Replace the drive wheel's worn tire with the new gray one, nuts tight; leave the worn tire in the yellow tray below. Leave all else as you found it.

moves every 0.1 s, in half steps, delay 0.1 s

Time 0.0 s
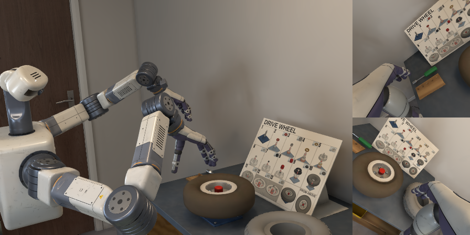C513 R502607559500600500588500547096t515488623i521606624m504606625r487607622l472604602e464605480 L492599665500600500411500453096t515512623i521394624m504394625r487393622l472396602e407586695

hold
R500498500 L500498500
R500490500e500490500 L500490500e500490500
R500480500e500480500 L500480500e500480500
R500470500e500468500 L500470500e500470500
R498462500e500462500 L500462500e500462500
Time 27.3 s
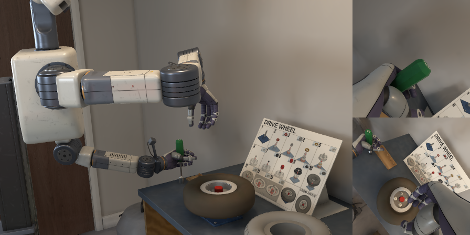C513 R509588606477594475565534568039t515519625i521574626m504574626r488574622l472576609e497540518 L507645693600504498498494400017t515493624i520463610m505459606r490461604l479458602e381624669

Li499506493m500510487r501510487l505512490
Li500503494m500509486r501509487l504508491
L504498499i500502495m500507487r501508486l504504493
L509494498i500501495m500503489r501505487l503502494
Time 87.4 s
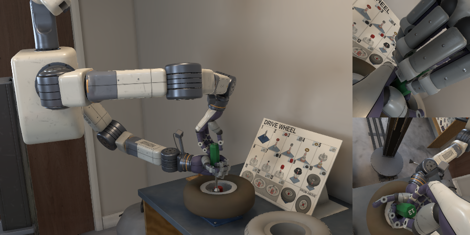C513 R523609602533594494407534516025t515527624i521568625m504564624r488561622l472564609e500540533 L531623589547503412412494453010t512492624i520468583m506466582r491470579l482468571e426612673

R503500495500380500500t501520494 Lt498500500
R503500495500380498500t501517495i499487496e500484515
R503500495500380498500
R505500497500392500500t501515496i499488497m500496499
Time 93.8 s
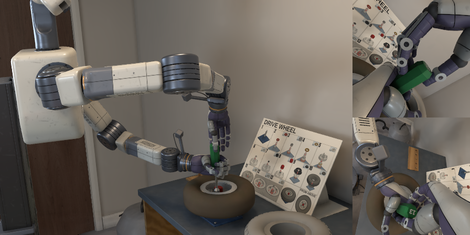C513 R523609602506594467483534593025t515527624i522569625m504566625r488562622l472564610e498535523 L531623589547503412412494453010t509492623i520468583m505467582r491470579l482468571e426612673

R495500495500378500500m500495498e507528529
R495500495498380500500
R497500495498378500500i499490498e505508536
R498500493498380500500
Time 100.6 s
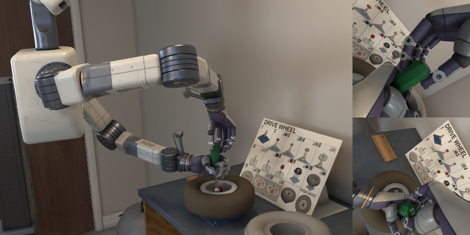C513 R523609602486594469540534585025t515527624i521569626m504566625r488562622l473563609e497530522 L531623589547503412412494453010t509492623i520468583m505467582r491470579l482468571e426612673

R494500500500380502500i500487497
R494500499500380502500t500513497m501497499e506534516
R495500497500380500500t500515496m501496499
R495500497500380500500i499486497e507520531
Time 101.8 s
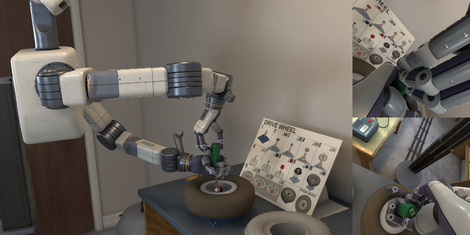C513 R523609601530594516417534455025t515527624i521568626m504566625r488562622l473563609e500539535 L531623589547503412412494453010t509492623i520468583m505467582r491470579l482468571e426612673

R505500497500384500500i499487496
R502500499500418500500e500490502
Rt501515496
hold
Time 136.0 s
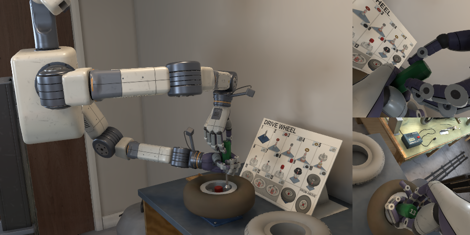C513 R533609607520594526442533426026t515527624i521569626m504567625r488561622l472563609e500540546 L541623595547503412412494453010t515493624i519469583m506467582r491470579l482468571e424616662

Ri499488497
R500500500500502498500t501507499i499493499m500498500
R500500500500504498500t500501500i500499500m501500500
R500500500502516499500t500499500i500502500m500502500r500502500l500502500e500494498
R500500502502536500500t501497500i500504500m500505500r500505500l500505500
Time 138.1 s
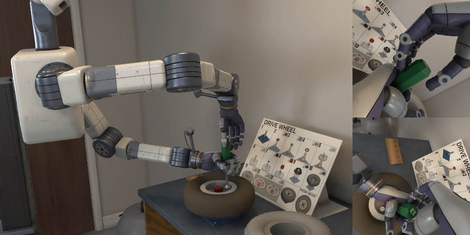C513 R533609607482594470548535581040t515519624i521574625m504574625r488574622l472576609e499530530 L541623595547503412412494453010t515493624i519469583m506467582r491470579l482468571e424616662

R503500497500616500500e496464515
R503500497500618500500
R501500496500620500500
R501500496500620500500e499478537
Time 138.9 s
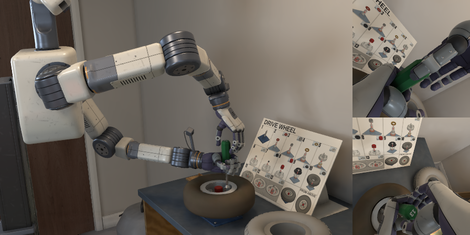C513 R534609607472594520577534446040t515519624i521574625m504574625r488574622l472576609e498522541 L540623595547503412412494453010t515493624i519469583m506467582r491470579l482468571e424616662

R495500497500620500500e499502537
R494502499500620500500
R496500499498606500500
R496500499498564500500
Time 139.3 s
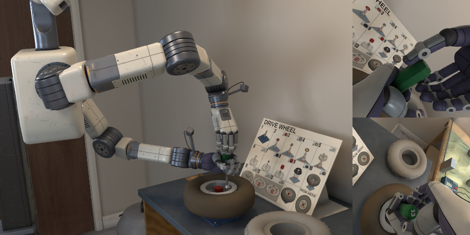C513 R533609607496594534512535407040t515519624i521574625m504574625r488574622l472576609e498524548 L540623595547503412412494453010t515493624i519469583m506467582r491470579l482468571e424616662

hold
hold
hold
R500500502500496500500t500505500i500495500m500495500r500494500l501495500
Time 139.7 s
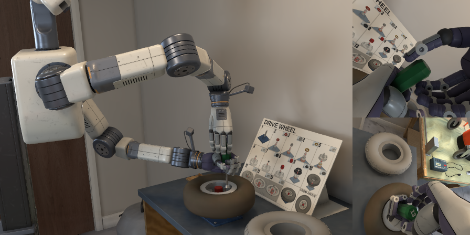C513 R533609607502594534495534406040t515519624i521574625m504574625r488574622l472576609e498524548 L541623595547503412412494453010t515493624i519469583m506467582r491470579l482468571e424616662

R501500502500490500500
R502500500500472500500t500505500i500495500m500495500r500494500l500495500
R504500499502450500500t500504500i500495500m500495500r500496500l500495500e499488489
R504500501502420500500t500501500i499500500
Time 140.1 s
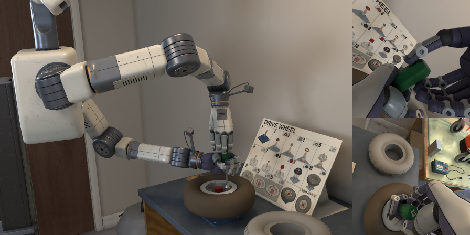C513 R533609607498594534507534406030t515524624i521569626m504568625r488567622l472570609e498524547 L541623595547503412412494453010t515493624i519469583m506467582r491470579l482468571e424616662

R506500501500396500500t501516496i499492498m500497499r500497500l500496500
R505500503500384500500t503533488i499483494m500494497e500494467
R505500505500380500500t503533487i500482494m501493497
R503500505500380500500t502527491i500482495m501491497r500497500l500498500e500500461
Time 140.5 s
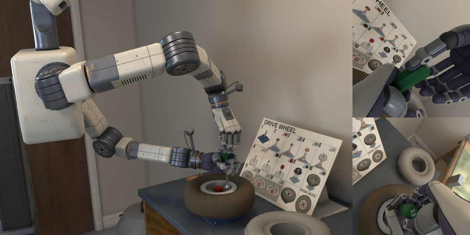C513 R534609607476594524567534434025t516528624i521569625m503568625r488564622l472566609e498522542 L540623595547503412412494453010t515493624i519469583m506467582r491470579l482468571e424616662

R500500506500380500500t502528489i499479494m501489496
R498500508500380500500t502531488i498478493m500488496e501512463
R498500508501380502500e501516465
R497500505501380502500t503527490i499480494m501489496e502522469
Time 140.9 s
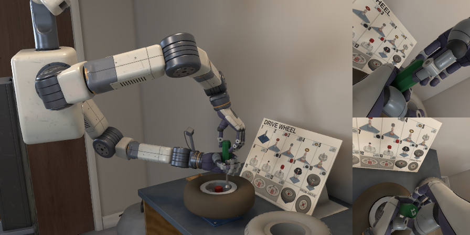C513 R534609608466594497594534505025t515528624i521569625m503568625r488562622l472564609e498524534 L541623595547503412412494453010t515493624i519469583m506467582r491470579l482468571e424616662

R497500503500380502500t502524491i500483495m501490496
R495502503500384502500t502521493i500484496m501491497
R493500502500386502500t501519494i499486496m501492497e503534488
R492500500500384502500t501518494
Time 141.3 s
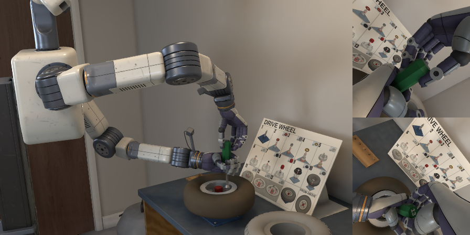C513 R534609608479594473560534572025t515528624i521569625m504568625r488561622l472564609e499531530 L541623595547503412412494453010t515493624i519469583m506467582r491470579l482468571e424616662

R494500500500386502500t501517495m501493498
R494502499500384502500t501512497i500489498m500494498e504538516
R494500499500380500500t501514496
R495500497498378500500i499488497
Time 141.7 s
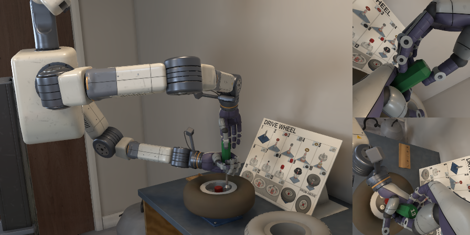C513 R533609608504594466490534594026t515527624i521569626m504567625r488561622l472564609e499538532 L541623595547503412412494453010t515493624i519469583m506467582r491470579l482468571e424616662

R495500495498380500500e505520538
R495500495498380500500t501516496
R497500495498378500500t501517495e502506542
R500500494498378500500i500488497
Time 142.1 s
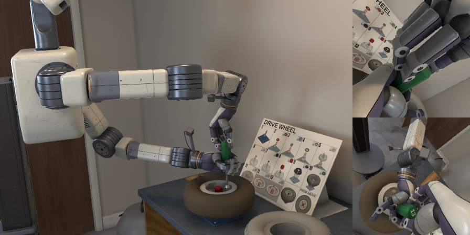C513 R533609608528594480424534555026t515527624i521568625m503567625r488561622l472564609e500542539 L541623595547503412412494453010t515493624i519469583m506467582r491470579l482468571e424616662

R500500494498380500500t501520494i500486496m501494498e501496537
R501500494500380500500t502523493i499485496m501493498
R503500495500380500500t502526491i499483495m501492497
R503500495500380500500t502525491e498488514
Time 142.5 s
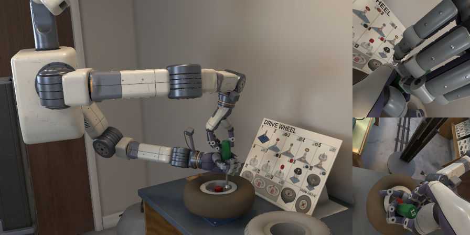C513 R533609607533594508408534480025t515527624i521568625m503567625r488561622l472564609e500542545 L540623595547503412412494453010t515493624i519469583m506467582r491470579l482468571e424616662

R505500495500384498500t502524492i499484495
R505500497500418498500t502523492
R502500500500462498500
Rt502516495i499488497m501494498
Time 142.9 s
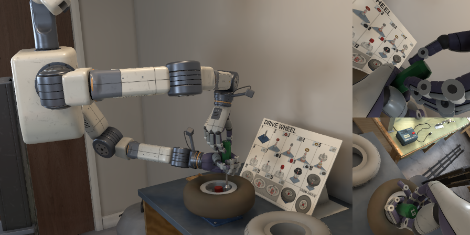C513 R533609607521594526440534427025t515528624i521568625m504567625r488561622l472564609e500540545 L540623595547503412412494453010t515493624i519469583m506467582r491470579l482468571e424616662

Rt501513496i499489497
Rm501495498
R500500500500500500500
Ri499490498
R500500500500502500500t501506499i500496499m500498500
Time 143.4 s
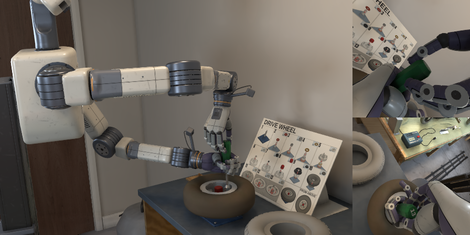C513 R533609607521594526442533426026t515527624i521568625m504567625r488561622l472564609e500540546 L541623595547503412412494453010t515493624i519469583m506467582r491470579l482468571e424616662

R500500500500506498500t500499500i500501500m500501500r500501500l500501500
R500500502500522498500t500497500i500503500m500503500r500503500l500503500
R500500502500546498500t500496500i500504500m500505500r500505500l500505500e500498502
R497500503500576500500t500494500i500505500m500506500r500511500l500511500
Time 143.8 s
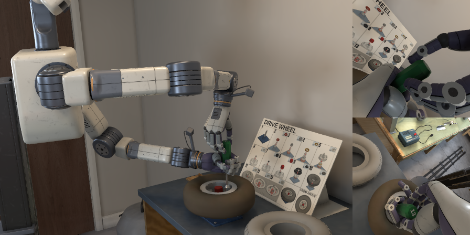C513 R533609607525594523431534436032t515523624i522571626m504570625r488564622l472567609e500540546 L540623595547503412412494453010t515493624i519469583m506467582r491470579l482468571e424616662

R497500505500602500500t500496500i500503500m500504500r500510500
R497502505502616500500i499501500e503510488
R499500506502620500500
R501500504500618500500
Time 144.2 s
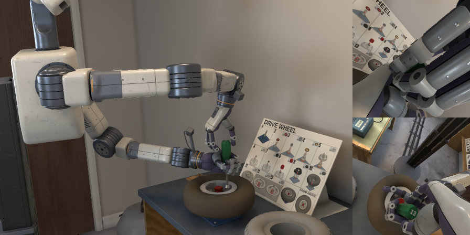C513 R533609608534594499406534502039t514520624i521574626m504574625r488574622l472576609e500542544 L541623595547503412412494453010t515493624i519469583m506467582r491470579l482468571e424616662

R501500504500618500500e502500469
R503500505500620500500
R503498505500620498500e498484460
R505500503500620500500
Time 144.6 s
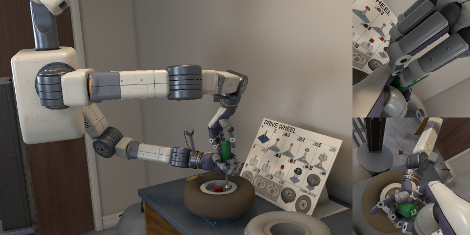C513 R533609608523594474438535570039t514519624i521574626m504574625r488574622l472576609e500541537 L541623595547503412412494453010t515493624i519469583m506467582r491470579l482468571e424616662

R506500501500620500500e497478464
R506500501500620500500
R506500501500620498500e494460474
R504500501500618498500
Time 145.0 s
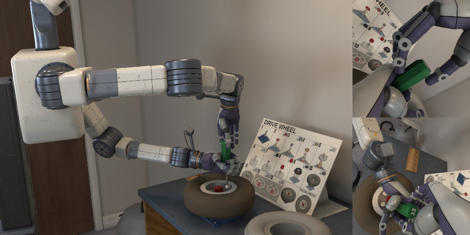C513 R534609608496594465511535593039t514519624i521574626m504574625r488574622l472576609e499536531 L541623595547503412412494453010t515493624i519469583m506467582r491470579l482468571e424616662

R504498499502616500500
R505500497502616500500e496460501
R505500495500616500500
R503500497500616500500
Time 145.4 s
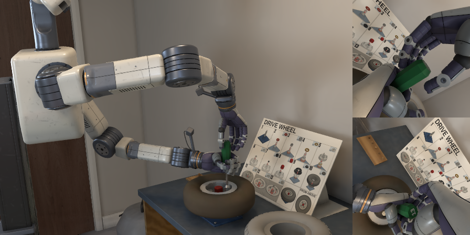C513 R534609607473594479574534558039t514519624i521574626m504574625r488574622l472576609e498528531 L541623595547503412412494453010t515493624i519469583m506467582r491470579l482468571e424616662

R501500496500620500500e497470526
R501500494500620500500
R501500494500620500500e498480539
R500500494500620500500
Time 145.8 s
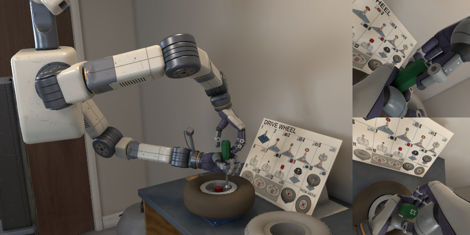C513 R533609607466594506592535484039t514519624i521574626m504574625r488574622l472576609e498523537 L540623595547503412412494453010t515493624i519469583m506467582r491470579l482468571e424616662

R499498496498620500500
R497500495498620500500e500498541
R495500497500620500500
R495500497500620500500e499506535
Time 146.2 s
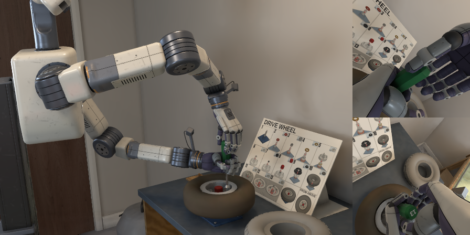C513 R533609607482594529550534421039t514519624i521574626m504574625r488574622l472576609e498522544 L541623595547503412412494453010t515493624i519469583m506467582r491470579l482468571e424616662

R494502499500620500500
R496500499500592500500
R498500500500546500500
hold
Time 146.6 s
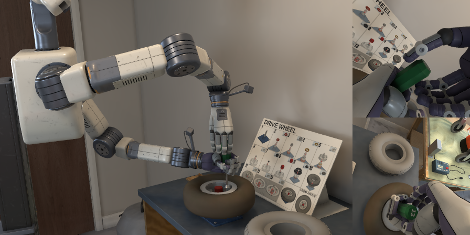C513 R533609607502594534494534406039t514519624i521574626m504574625r488574622l472576609e498524548 L541623595547503412412494453010t515493624i519469583m506467582r491470579l482468571e424616662

hold
Rt501501500i500498500m500499500r500498500l500499500
R500500500500496500500t501505500i500495500m500495500r500494500l500495500
R502500500500488500500i500495500
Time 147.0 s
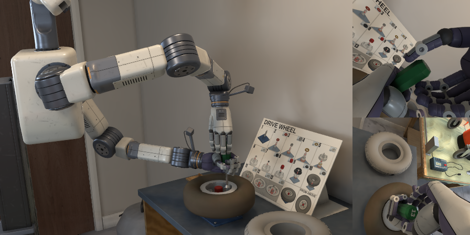C513 R533609607502594534495534406036t515521624i521572626m504572625r488572622l472574609e498525548 L540623595547503412412494453010t515493624i519469583m506467582r491470579l482468571e424616662

R502500500500470500500i500494500m500495500r500494500l500495500
R504500501500450500500t500503500i500495500m500495500l500495500
R504500501500422500500t500506499i500496499m500499500r500496500l500495500
R505500503500398500500t502524493i500487496m500496498
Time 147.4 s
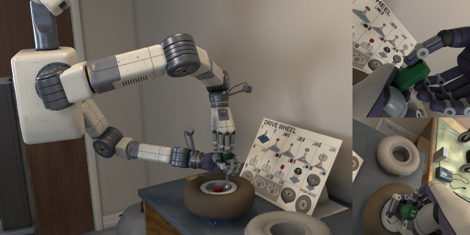C513 R533609607490594533526534410029t516524624i521568626m504567625r488566622l472568609e498524546 L541623595547503412412494453010t515493624i519469583m506467582r491470579l482468571e424616662

R505500503500382500500t504539483i500479492m500492496e500492467
R505500503500378500500t504541481i499476491m501490496
R503500505500380500500i499473490m501487495r500498500l500498500e499498463
R500500508502382500500t504537483
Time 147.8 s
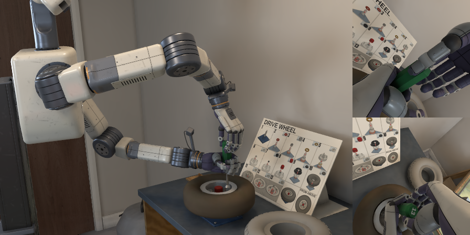C513 R534609607470594515584534457024t515529623i522569626m504568625r488564622l472566609e498523539 L541623595547503412412494453010t515493624i519469583m506467582r491470579l482468571e424616662

R498500508501380502500t504534485i498474491m501487496r500498500e500510461
R499500506501380502500t504529488i496479493m500489496e501514465
R496500507501380502500t504525491i497481494m500490497
R494502507501380502500t503521493i498483495m501492497
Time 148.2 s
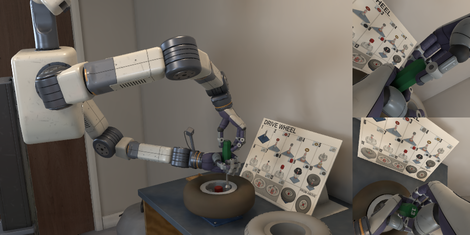C513 R534609608469594487588534534024t515529623i522569626m503567625r488562622l472564609e498526533 L541623595547503412412494453010t515493624i519469583m506467582r491470579l482468571e424616662

R493500504500382502500t503518494i498485496m501493498e503532482
R493500502500384502500t502516495i498486496m501494498
R493500502500384502500t501510498i499489498m501496499
R494500500500380502500i499488497e503540505
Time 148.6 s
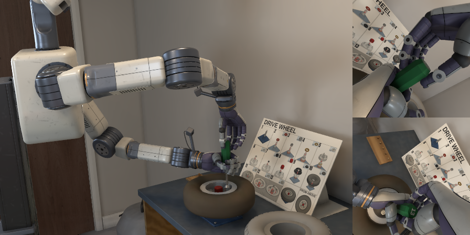C513 R533609608487594468536534587025t516527624i521569626m503566625r488562622l472564609e499534530 L541623595547503412412494453010t515493624i519469583m506467582r491470579l482468571e424616662

R494500499500380502500t500513497
R492500498500380502500
R493500496500380500500t501515496i499488497e504524532
R495500495500380500500t501516496e505512538
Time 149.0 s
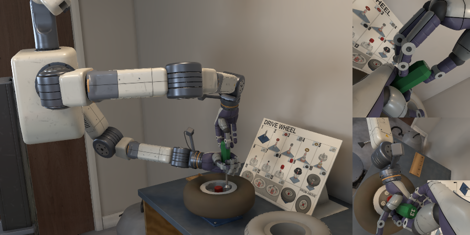C513 R533609608515594469459534585026t516526624i521568626m504566625r488562622l472564609e500540534 L541623595547503412412494453010t515493624i519469583m506467582r491470579l482468571e424616662

R497500495498380500500
R497500495498378500500i499487497
R498502493498378500500e499504535
R500502494500380500500t500516495m501496499
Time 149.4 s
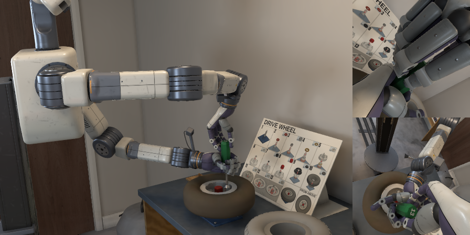C513 R533609608533594490410534527025t516527624i521569626m504566625r488562622l472564609e500542541 L540623595547503412412494453010t515493624i519469583m506467582r491470579l482468571e424616662

R502500492500380500500t500518494i499486496e501492529
R503500495500380500500t501520494i499485496m501495499e498490522
R505500495499378498500t501521493i499484495m501494498
R505502495499384498500
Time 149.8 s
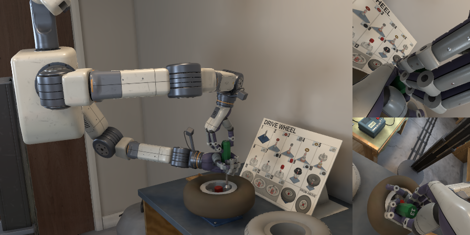C513 R533609607529594518420534451025t516527624i521569626m504566625r488562622l472564609e500541545 L540623595547503412412494453010t515493624i519469583m506467582r491470579l482468571e424616662

R505500497500422500500t501518494i499485496m501495498
R502500499500464500500t501517495i499486497e500492500
Rt500515496i499488497m501496499
hold
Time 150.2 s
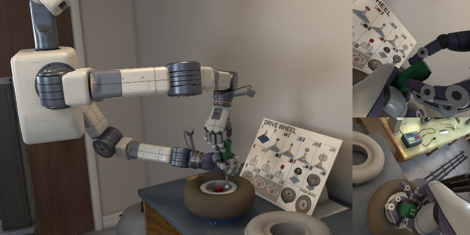C513 R533609607521594527442534426025t516527624i521569626m504566625r488562622l472564609e500540546 L541623595547503412412494453010t515493624i519469583m506467582r491470579l482468571e424616662

Rt500514496
Rt500508498i500493498m500498499
R502500500500504500500t500501500i500499500m500499500
R500500502500516500500t500498500i500502500m500502500r500502500l500502500
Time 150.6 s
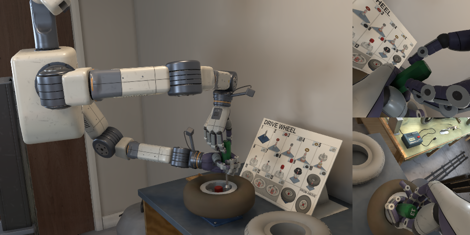C513 R533609607521594526441534426027t515526624i521569626m503566625r488562622l472564609e500540546 L540623595547503412412494453010t515493624i519469583m506467582r491470579l482468571e424616662

R498500501500536498500t500497500i500504500m500505500r500505500l500505500
R497500503500564498500t500494500i500506500m500507500r500511500l500511500
R497500503500594498500r500511500l500510500e503504497
R497502505500610500500t500497500i500502499
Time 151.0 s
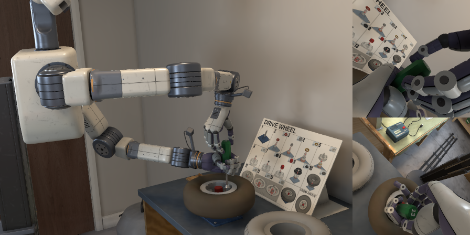C513 R533609607531594515417534456038t515520624i521575626m503573625r488572622l472574609e500541546 L540623595547503412412494453010t515493624i519469583m506467582r491470579l482468571e424616662

R499500506500618500500i500499499
R500500506502620500500e501506473
R501500504502620500500
R503500505500620500500e500492467
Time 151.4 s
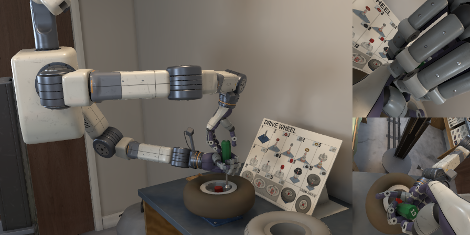C513 R533609608532594488412534532039t515520624i521574625m503574625r488575622l472576609e500542541 L541623595547503412412494453010t515493624i519469583m506467582r491470579l482468571e424616662

R503500505500620500500
R505498505500622498500
R503500503500620500500e496480460
R504500501500620500500
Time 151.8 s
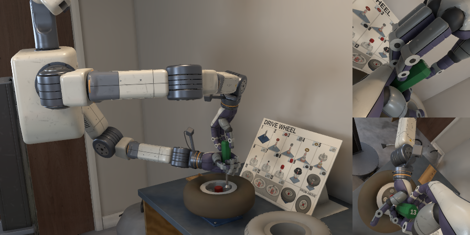C513 R533609608513594468464535587039t515520624i521574625m503574625r488575622l472576609e500540534 L540623595547503412412494453010t515493624i519469583m506467582r491470579l482468571e424616662

R506500500500620500500
R506500501502618500500e495466478
R506500500500618498500
R504500499500616498500
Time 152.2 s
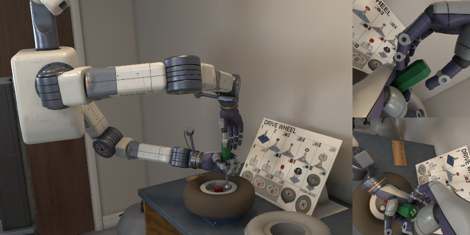C513 R534609608486594468539535585039t515520624i521574625m503574625r488575622l472576609e499533530 L541623595547503412412494453010t515493624i519469583m506467582r491470579l482468571e424616662

R503500497500616500500e496460507
R503500497502616500500
R503498497500618500500e496466522
R503500495500618500500
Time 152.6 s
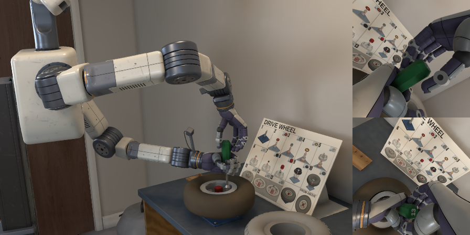C513 R533609608467594489589534530039t515520624i521574625m503574625r488575622l472576609e498526532 L541623595547503412412494453010t515493624i519469583m506467582r491470579l482468571e424616662

R501500494500618500500e499480535
R500502494500620500500
R499498496500622500500e500490541
R497500495498622500500
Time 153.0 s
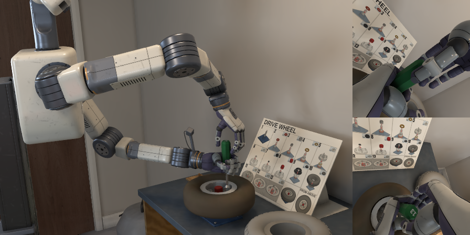C513 R533609607470594517582535455039t515520624i521574625m503574625r488575622l472576609e498523539 L541623595547503412412494453010t515493624i519469583m506467582r491470579l482468571e424616662

R497500495498622500500e500500541
R495500497500618500500
R494500499500618500500e500508533
R494500499500606500500
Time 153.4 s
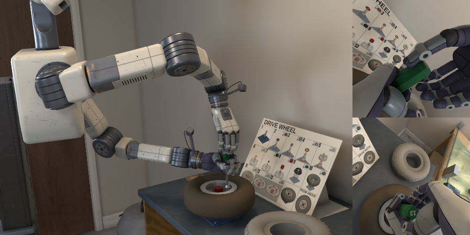C513 R533609607492594533522534409039t515520624i521574625m503574625r488575622l472576609e498524546 L540623595547503412412494453010t515493624i519469583m506467582r491470579l482468571e424616662

R496500499500566500500
R500500500500524500500
hold
hold
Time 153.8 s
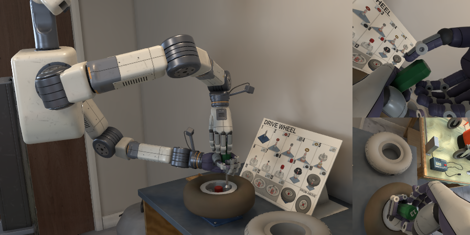C513 R533609607502594534494534406039t515520624i521574625m503574625r488575622l472576609e498525548 L541623595547503412412494453010t515493624i519469583m506467582r491470579l482468571e424616662

R500500500500496500500t500502500i500499500m501498500r500497500l501498500
R500500500500488500500t500505500i500491500m501495500r500494500l501495500
R502500500500472500500
R504500501500450500500t500504500i500496500m500495500r500494500l500496500
